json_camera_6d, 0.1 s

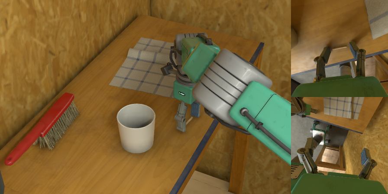R 244 -309 1179, 3 78 63, 40 -58 71, 116. L 111 58 1249, 3 78 63, 59 -52 62, 56. Camera 844, -3 -78 -63
{"right": {"position": [0.244, -0.309, 1.179], "rotation": [-0.917, -0.231, 0.326, 0.399, -0.583, 0.708], "gripper": 0.116}, "left": {"position": [0.111, 0.058, 1.249], "rotation": [-0.810, -0.350, 0.471, 0.586, -0.519, 0.622], "gripper": 0.056}}

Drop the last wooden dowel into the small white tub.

{"right": {"position": [0.244, -0.309, 1.179], "rotation": [-0.917, -0.232, 0.326, 0.399, -0.584, 0.707], "gripper": 0.116}, "left": {"position": [0.111, 0.060, 1.250], "rotation": [-0.810, -0.350, 0.471, 0.586, -0.519, 0.623], "gripper": 0.036}}
